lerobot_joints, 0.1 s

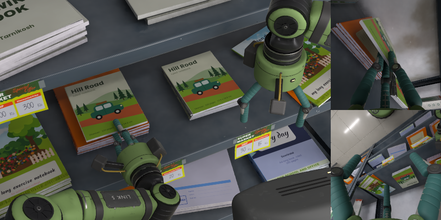R joints 155 31 -119 90 143 -101 50, 385 -150 253, 0 0 -100, 0 100 0, 102. L joints 103 26 -122 117 1 -90 28, 611 90 78, 100 5 -3, 3 0 100, 11. Torso joints 858. Camera -173 280 1003, 63 -25 -74, -39 -92 -2
{"right_j1.pos": 154.8, "right_j2.pos": 30.5, "right_j3.pos": -119.2, "right_j4.pos": 90.1, "right_j5.pos": 142.6, "right_j6.pos": -101.0, "right_j7.pos": 50.1, "right_grip.pos": 100, "left_j1.pos": 103.5, "left_j2.pos": 25.9, "left_j3.pos": -121.7, "left_j4.pos": 117.5, "left_j5.pos": 1.2, "left_j6.pos": -90.3, "left_j7.pos": 28.4, "left_grip.pos": 11, "t1.pos": 857.7}

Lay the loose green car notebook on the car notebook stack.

{"right_j1.pos": 154.9, "right_j2.pos": 30.6, "right_j3.pos": -119.2, "right_j4.pos": 90.3, "right_j5.pos": 142.6, "right_j6.pos": -100.9, "right_j7.pos": 50.1, "right_grip.pos": 100, "left_j1.pos": 103.6, "left_j2.pos": 25.9, "left_j3.pos": -121.8, "left_j4.pos": 117.6, "left_j5.pos": 0.9, "left_j6.pos": -90.7, "left_j7.pos": 28.6, "left_grip.pos": 0, "t1.pos": 857.9}
